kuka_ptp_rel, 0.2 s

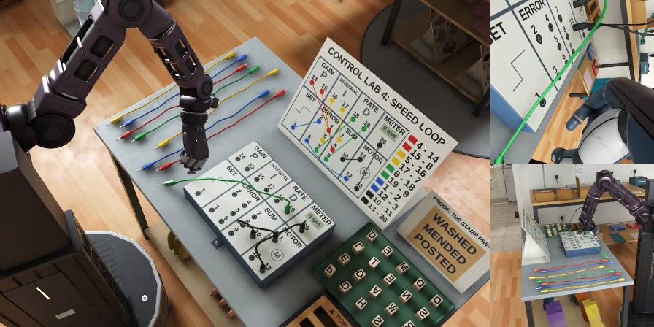R joints -16 139 -89 121 -34 45 -82, -32 -421 121, -1 54 -84, -99 -12 -6, 12, tips 12 22 104, 13 57 105, 5 36 62, -8 34 55, -18 32 50. Torso joints 581. Base. Camera -690 -292 1170, 49 -21 -85, -39 -92 1

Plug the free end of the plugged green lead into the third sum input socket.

PTP_REL {A1 -4.69, A2 -6.54, A3 10.37, A4 -1.31, A5 -2.45, A6 4.64, A7 2.47}
GRIP(12.3)
